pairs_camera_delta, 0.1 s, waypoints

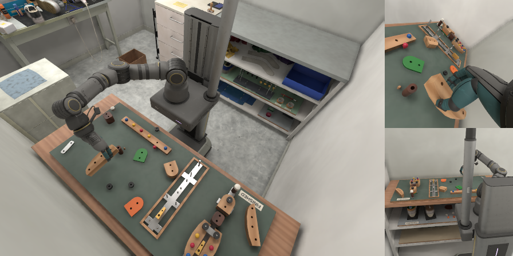R -338 99 709, -9 58 81, 73 59 -35, 34, tips 13 13 104, 17 60 105, 4 60 106. Base. Camera 773, 7 -57 -82

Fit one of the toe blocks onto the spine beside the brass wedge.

position x=+82 y=+48 z=-27 rotation rx=-0.7 ry=-1.5 rz=-2.0 grip=-14 thumb thumb_x=+1 thumb_y=+8 thumb_z=-1 index index_x=+0 index_y=-4 index_z=-1 middle middle_x=+0 middle_y=-3 middle_z=-1 | base forward=+0 left=+0 turn_left=+0.0
